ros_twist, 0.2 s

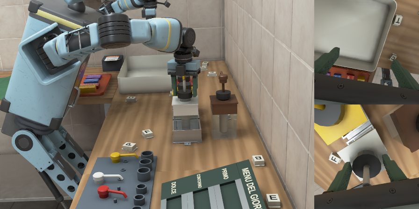R 518 -239 177, 0 0 -100, 93 -36 0, 65. L 383 404 291, 0 0 -100, -2 -100 0, 110. Base. Camera 481 -1792 684, -4 94 -33, 100 2 -6

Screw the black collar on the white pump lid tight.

right_twist: {linear: {x: 0.000, y: 0.000, z: 0.004}, angular: {x: 0.00, y: 0.00, z: 1.48}}
right_gripper: {position: 0.065}
left_twist: {linear: {x: 0.000, y: 0.000, z: 0.000}, angular: {x: 0.00, y: 0.00, z: 0.00}}
left_gripper: {position: 0.110}
cmd_vel: {linear: {x: 0.000, y: 0.000}, angular: {z: 0.00}}
